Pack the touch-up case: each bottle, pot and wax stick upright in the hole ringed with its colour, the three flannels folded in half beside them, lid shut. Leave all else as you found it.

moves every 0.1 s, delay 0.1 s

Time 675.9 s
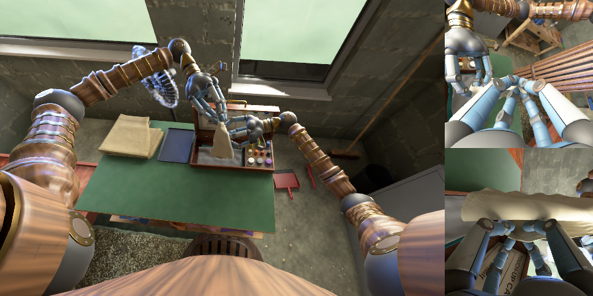C557 R504666373405529494475432569032t500474679i526500679m500526679r474500679e616652283 L497623361551552432542415467000t500510680i513503682m499492683r486497682e382591341

hold
hold
hold
hold
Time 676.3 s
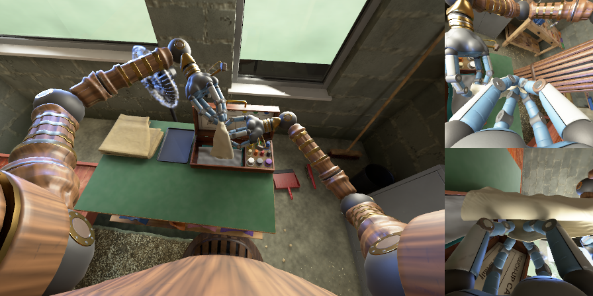C557 R504666373404529494475432569032t500474679i526500679m500526679r474500679e616652283 L497623361551552432542415467000t500510680i513503682m499492683r486497682e382591341

hold
hold
hold
hold
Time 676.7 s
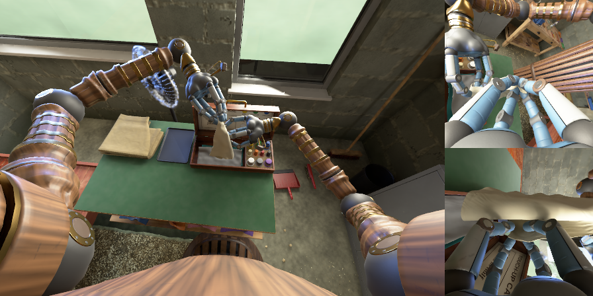C557 R504666373404529494475432569032t500474679i526500679m500526679r474500679e616652283 L497623361551552432542415467000t500510680i513503682m499492683r486497682e382591341

hold
R499500498t500505500i495500500m500494500r506500500
R499500497
R498499497t500505500i495500500m500494500r506500500
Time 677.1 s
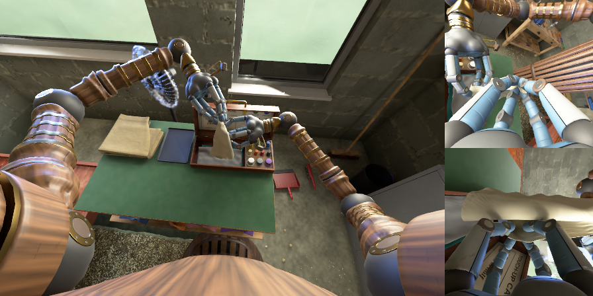C557 R504666372404529494475432569028t500476679i524500679m500524680r476500679e616652282 L497623361551552432542415467000t500510680i513503682m499492683r486497682e382591341

R498499497t500506500i494500500m500494500r506500500
Rt500505500i495500500m500494500r506500500
R499500497t500506499i494500499m500493499r506500499
Rt500506499i494500499m500493499r507500499
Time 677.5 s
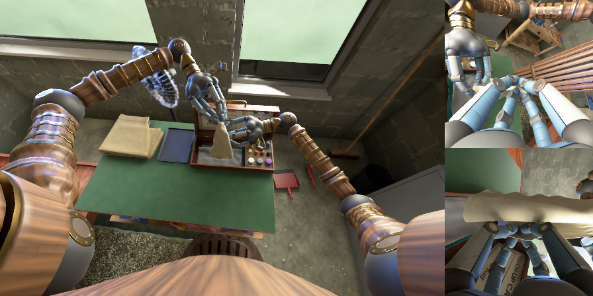C557 R504666372404529494475432569014t500483679i518500679m500517680r483500680e616652282 L497623361551552432542415467000t500510680i513503682m499492683r486497682e382591341

R499499497t500505500i495500500m500494499r506500499
R499499497t500504500i495500500m500494499r506500499
R498500497t500505500i494500500m500493499r507499499
R498500497t500506499i493501499m500492499r508499499
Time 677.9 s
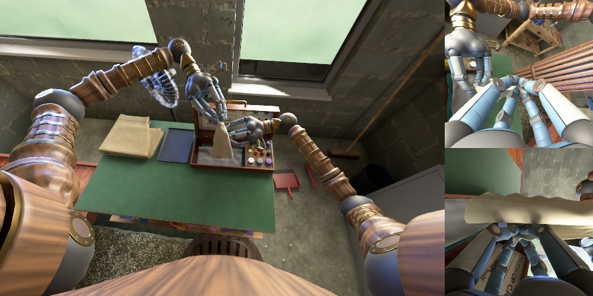C557 R504666371404529494475432569006t500487680i514499680m499513680r486501681e615653281 L497623361551552432542415467000t500510680i513503682m499492683r486497682e382591341

R499499497t500507499i492501498m501491500r510499500
Rt500507498i490501500m501489499r509499499
Rt500504498i489501499m501493498r505498496
Rt500507497i488501497m501491496r509498495
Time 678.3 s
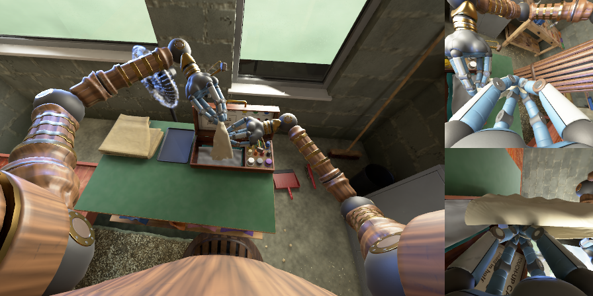C557 R504666370404529494475432569004t500488682i513499684m499512684r487502684e615653280 L497623361551552432542415467000t500510680i513503682m499492683r486497682e382591341

Rt500515492i479501485m501476488r525498488
Rt500523486i467502474m502463477r539499478
Rt500529480i458502465m502454468r548498468
Ri458502467
